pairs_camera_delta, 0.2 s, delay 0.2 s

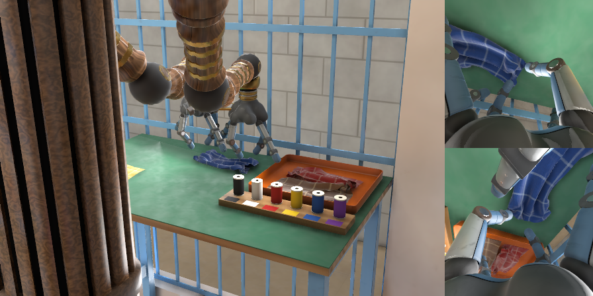R 85 12 1689, 2 94 33, 82 -20 54, 45, tips 0 -32 179, 146 0 157, 0 32 179, -146 0 158. L -80 -20 1788, 2 94 34, -82 21 -54, 44, tips 0 32 179, 146 0 158, 0 -32 179, -146 0 157. Base. Camera 618, -2 -94 -33

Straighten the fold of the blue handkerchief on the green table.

R: position x=-1 y=+3 z=+2 rotation rx=-0.1 ry=+0.5 rz=+0.2 grip=-10 thumb thumb_x=+0 thumb_y=+6 thumb_z=-3 index index_x=-3 index_y=+0 index_z=+3 middle middle_x=+0 middle_y=-7 middle_z=-3 ring ring_x=+2 ring_y=+0 ring_z=+2 | L: position x=+1 y=+3 z=+0 rotation rx=-0.1 ry=+0.5 rz=+0.2 grip=-12 thumb thumb_x=+0 thumb_y=-6 thumb_z=-2 index index_x=-4 index_y=+0 index_z=+4 middle middle_x=+0 middle_y=+9 middle_z=-3 ring ring_x=+5 ring_y=+0 ring_z=+4 | base forward=+0 left=+0 turn_left=+0.0
